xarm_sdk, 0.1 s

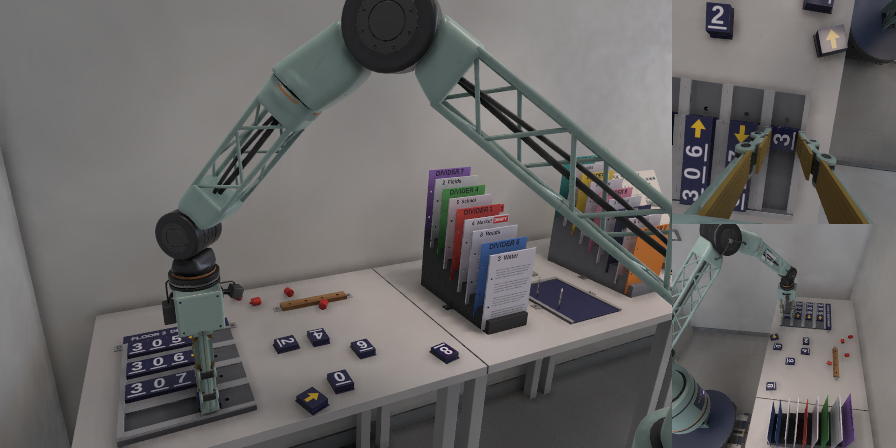R 726 497 44, 0 0 -100, -96 27 0, 49. Base. Camera -17 749 639, 75 -58 -31, -61 -79 0
arm.set_servo_cartesian([725.7, 497.4, 44.0, 179.9, -0.1, -105.4])
arm.set_gripper_position(234)
base.move(0.0, 0.0, 0.0)

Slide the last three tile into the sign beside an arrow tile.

arm.set_servo_cartesian([725.6, 497.4, 41.1, 179.8, -0.1, -104.9])
arm.set_gripper_position(284)
